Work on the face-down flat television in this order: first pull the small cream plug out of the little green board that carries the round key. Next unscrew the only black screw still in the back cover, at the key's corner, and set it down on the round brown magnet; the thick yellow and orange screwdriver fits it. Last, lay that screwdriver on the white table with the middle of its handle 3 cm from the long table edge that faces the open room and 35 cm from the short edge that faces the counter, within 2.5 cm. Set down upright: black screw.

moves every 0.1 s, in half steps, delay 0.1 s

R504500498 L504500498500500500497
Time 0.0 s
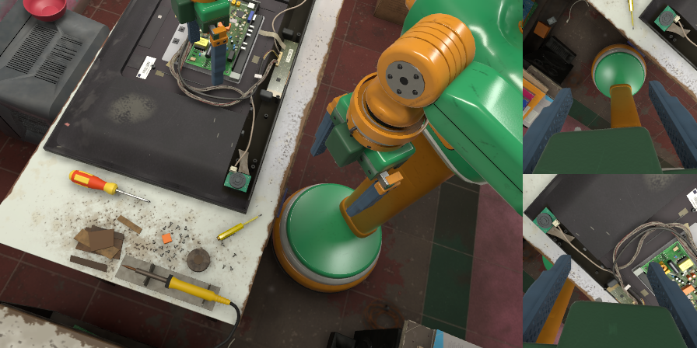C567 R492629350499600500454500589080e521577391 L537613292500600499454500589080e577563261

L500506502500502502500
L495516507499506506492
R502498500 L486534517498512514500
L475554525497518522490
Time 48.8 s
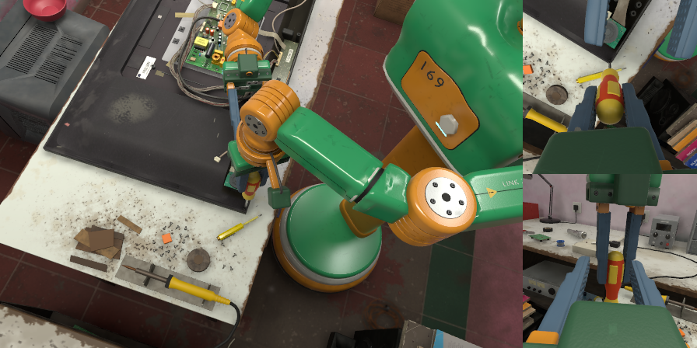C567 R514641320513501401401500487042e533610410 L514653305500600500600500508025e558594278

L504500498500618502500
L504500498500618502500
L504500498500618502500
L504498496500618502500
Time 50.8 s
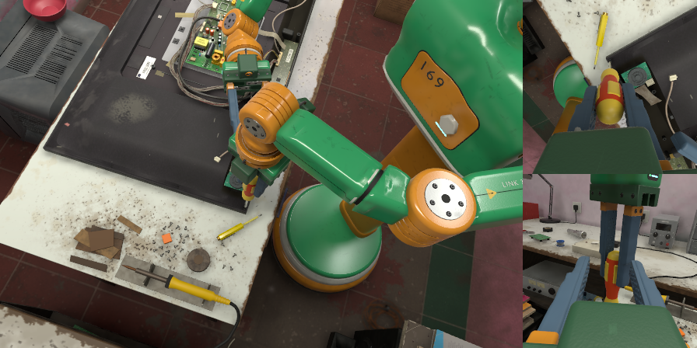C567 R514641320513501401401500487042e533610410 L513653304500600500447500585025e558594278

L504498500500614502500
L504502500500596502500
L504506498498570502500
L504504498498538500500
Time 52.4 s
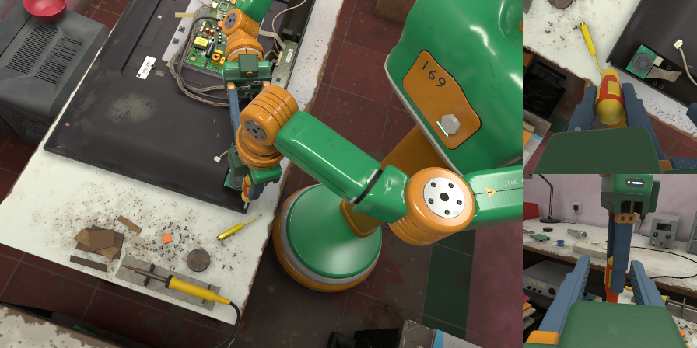C567 R514641320513500401401500487042e533610409 L513655304500600500439500579025e558595278

L504508496502382498500
L504508496502382498500
L504508498500382498500
L504508498500380498500
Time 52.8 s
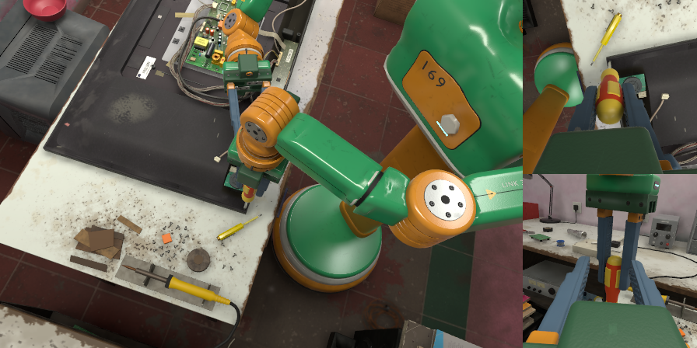C567 R514641320513501401401500487042e533610409 L514655304499600500402499518025e558595278

L506508499500380498500
L506508499500378498500
L506508499502380498500
L506508499502378498500
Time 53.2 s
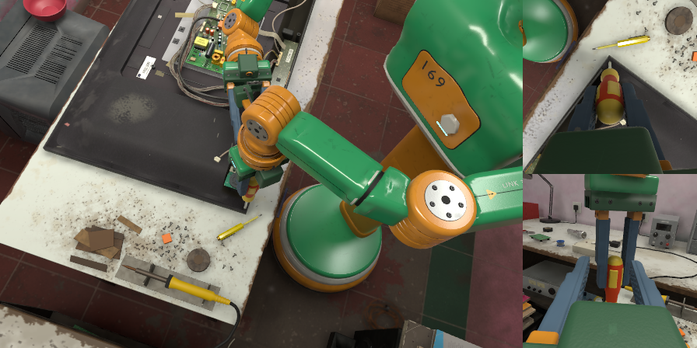C567 R514641320513500401401500487042e533610409 L514655304499600500422499438025e558595277

L506508499500380496500
L504508500500380496500
L504508500500380496500
L506508501500380498500
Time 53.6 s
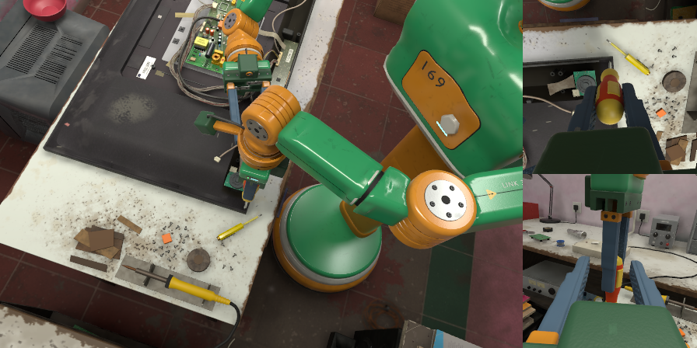C567 R514641320513500401401500487042e533610409 L514655304499600500495500400025e558594278

L506508501502380498500
L504508500502380498500
L504508500502380496500
L502508500502380496500
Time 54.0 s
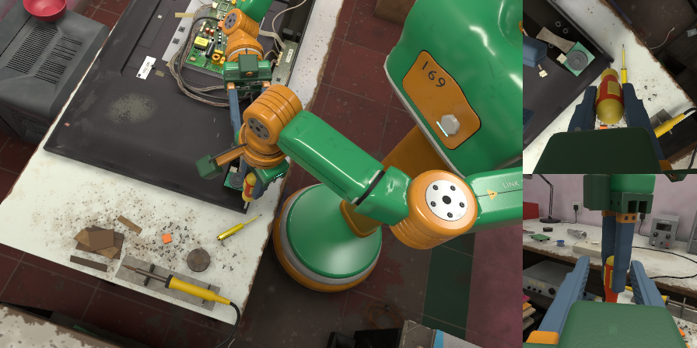C567 R514641320513501401401500487042e533610409 L514655304499600500579501438025e558594278

L504508500502382496500
L504508500502380498500
Re500498500 L502508500502382498500e500512504
L502506500502384496500
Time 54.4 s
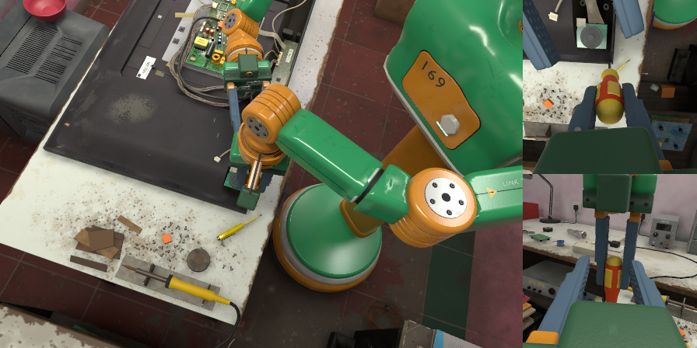C567 R514640320513501401401500487042e533610409 L514655305499600499598501518025e558595278

L502504500502404498500
L502502498502430498500
L504494498502462498500
L504486500500488500500
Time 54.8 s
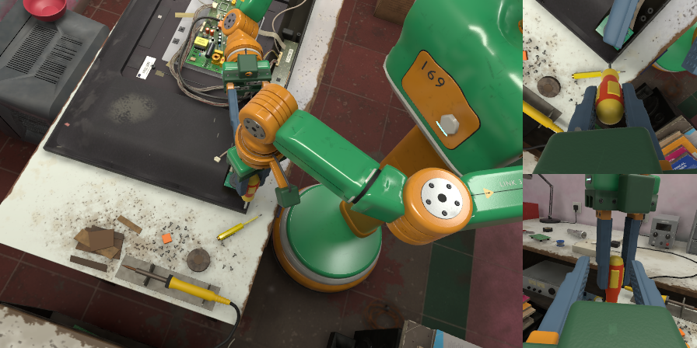C567 R514641320513501401401500487042e533610409 L513654304500600500582500557025e558595278

L504486500500520500500
L506492501500548500500
L506498499500580502500
L506500499500604502500
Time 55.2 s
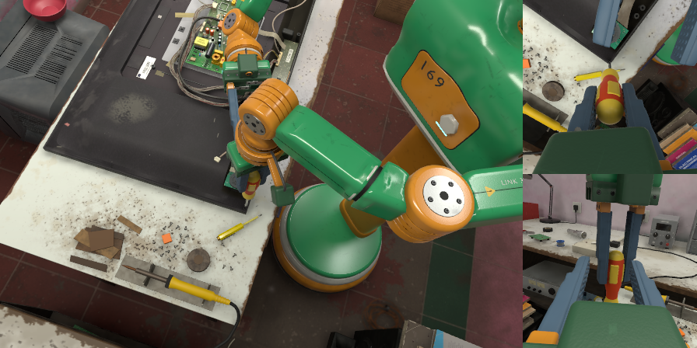C567 R514641320513500401401500487042e533609410 L514653305500600500596500528025e558594278

L504500498500616502500
L504500498500616502500
L504500498500618502500
L506500499500618502500
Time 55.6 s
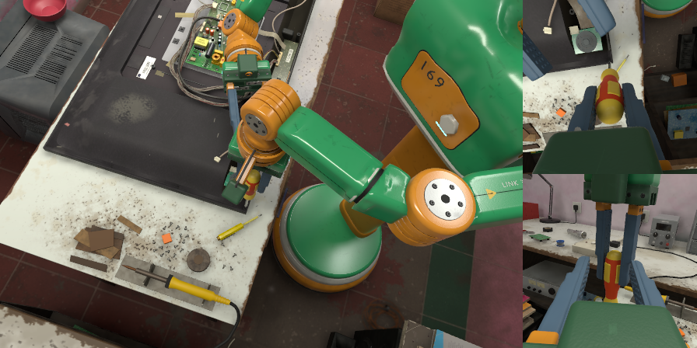C567 R514641320513501401401500487042e533609410 L514653305500600500585500448025e558594278

L506500497500620502500
L504498496500618500500
L502498496500618500500
L502500498500618502500
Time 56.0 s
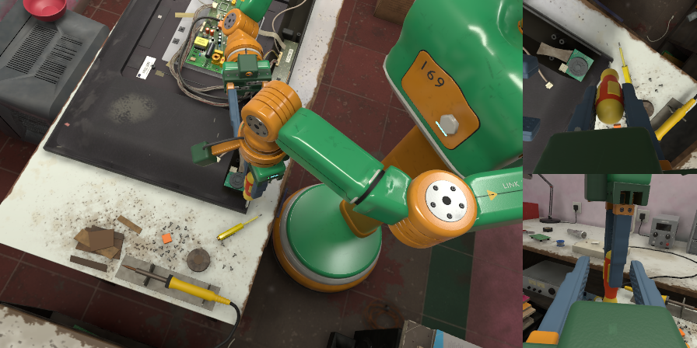C567 R514641320513501401401500487042e533609410 L514653304500600500507500400025e558594278

L504500498500620502500
L504500498500618502500
L502498498500618502500
L502500496500620502500
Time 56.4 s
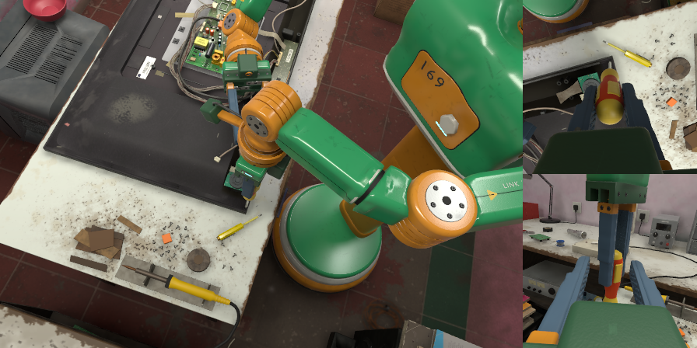C567 R514641320513501401401500487042e533609410 L514653304499600500429499429025e558594277

L502500498500618500500
L502500498500618500500
L502498500500618500500
L502498498500616502500
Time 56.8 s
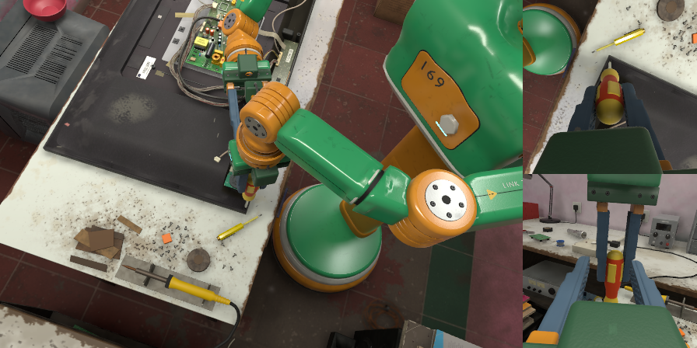C567 R514641320513501401401500487042e533609410 L514653304500600500400500496025e558594278

L502500498500618502500
L502500500500618502500
L504500500500618500500
L504498500500618502500
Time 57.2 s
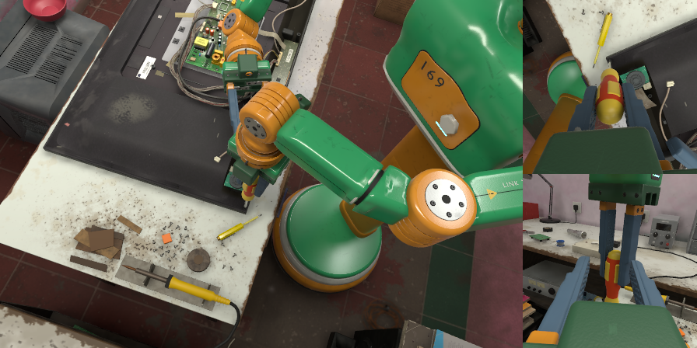C567 R514641320513501401401500487042e533609410 L513653304500600500431500572025e558594278

L504500500500616502500
L502500500500614502500
L504502500498594500500
L504504500498568502500
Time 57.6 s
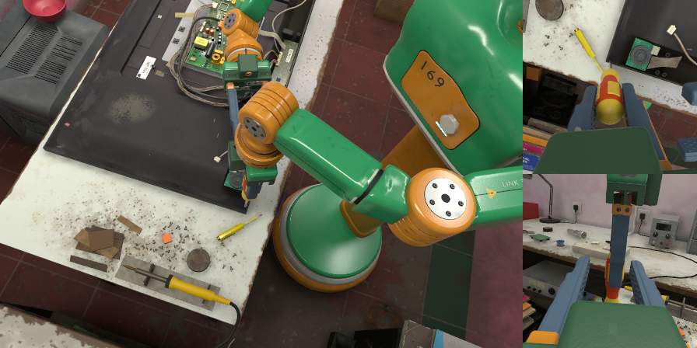C567 R514641320513501401401500487042e533609410 L513653304500600500508500600025e558594278

L504504500500538502500
hold
hold
L504500498500500500500
